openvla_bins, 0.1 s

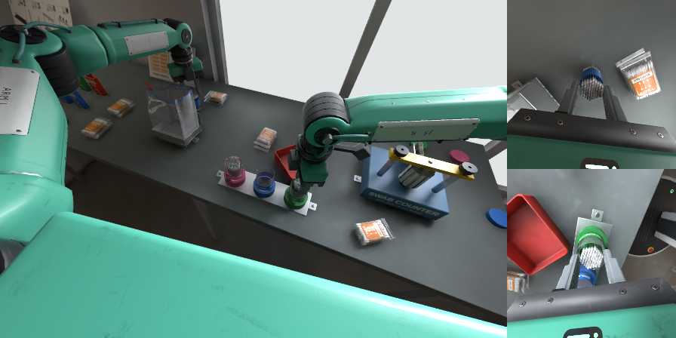R 123 35 511, 1 57 82, 1 82 -57, 38. L -240 -297 782, -1 59 81, 87 -40 29, 38. Base. Camera 539, 0 -58 -81

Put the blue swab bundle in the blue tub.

128 128 128 128 128 128 127 128 129 128 128 128 128 81 128 128 128
